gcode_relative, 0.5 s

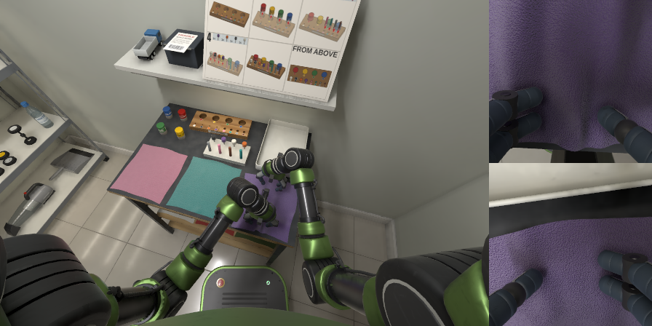R 487 -111 17, 0 -1 -100, -32 -95 1, 46, tips 0 -32 145, 12 31 147, -12 31 147. L 329 -59 17, 1 1 -100, -32 -95 -1, 46, tips 0 31 145, 12 -31 146, -12 -31 146. Base. Head 0 57. Camera 100 0 787, 54 0 -84, 0 -100 0

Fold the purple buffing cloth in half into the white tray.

T1 G91 G1 X0.3 Y0.6 Z-0.7 A0.4 B-0.3 C0.0 S0.0
T1 M100 (thumb) 0.0 27.3 -9.1
T1 M100 (index) 0.0 -21.5 -6.4
T1 M100 (middle) 0.0 -21.1 -6.3
T2 G91 G1 X0.9 Y0.1 Z0.1 A-0.1 B0.1 C0.0 S0.0
T2 M100 (thumb) 0.0 -27.6 -8.7
T2 M100 (index) 0.0 21.5 -5.5
T2 M100 (middle) 0.0 21.4 -5.4
